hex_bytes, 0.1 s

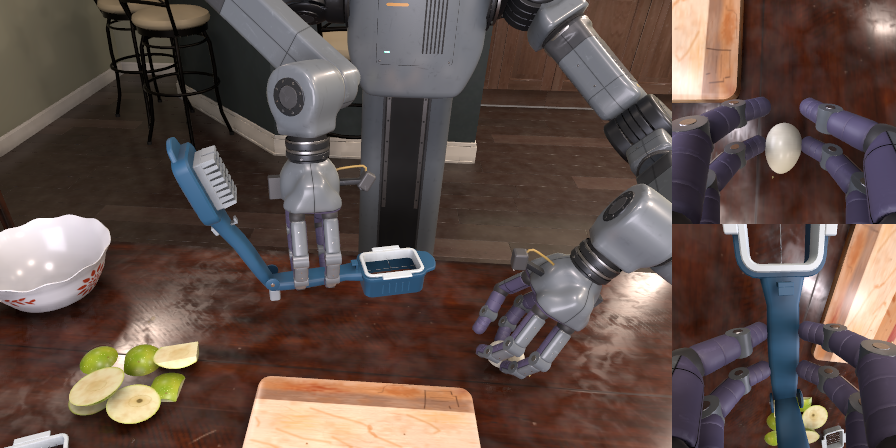R -35 486 613, 2 98 -17, 16 -17 -97, 27, tips 22 -23 174, 22 23 174, -22 21 174, -22 -23 175. L 237 574 553, -52 85 6, 11 -1 99, 27, tips 22 24 175, 22 -22 175, -22 -27 176, -22 27 176. Camera 624, 0 55 84, 100 0 0

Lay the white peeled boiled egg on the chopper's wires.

801800800800800800EB68008008008008008008008008008008008008788197768078017F3D2D800800800800800800800800800800800800
